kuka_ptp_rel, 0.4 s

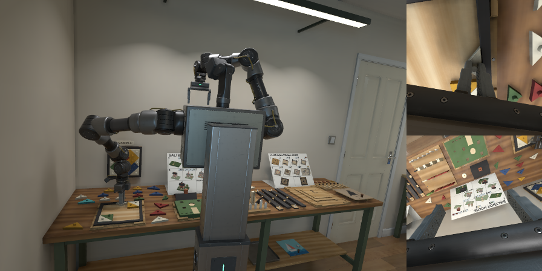R joints 162 -11 -120 82 -44 76 -162, 381 65 1452, 0 0 -100, 0 100 0, 110. L joints 71 71 -119 106 -45 -18 17, 327 491 838, 0 0 -100, 98 -21 0, 10. Torso joints 862. Base. Camera -903 260 1434, 97 -18 -14, -17 -98 8

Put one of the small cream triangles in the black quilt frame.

R: PTP_REL {A1 0.02, A2 0.04, A3 0.03, A4 0.06, A5 -0.01, A6 -0.02, A7 0.01}
L: PTP_REL {A1 0.09, A2 0.10, A3 0.05, A4 0.09, A5 -0.09, A6 0.07, A7 -0.02}
L: GRIP(25.2)
